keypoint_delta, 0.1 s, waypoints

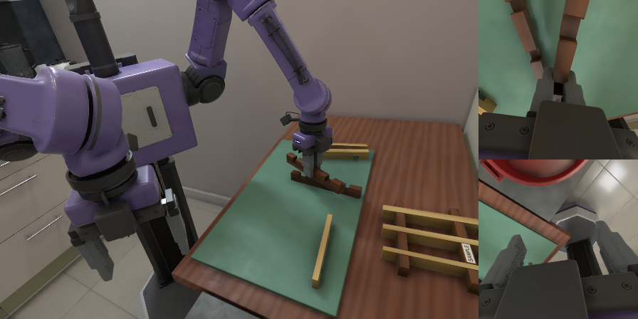R -171 283 247, 0 100 0, -96 1 -29, 94. L 143 435 616, -1 100 -1, -87 -1 -50, 16. Base. Camera 520, -7 52 85, 99 14 0

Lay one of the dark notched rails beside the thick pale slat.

R500500500 L570509571520501505484500498 B500500500
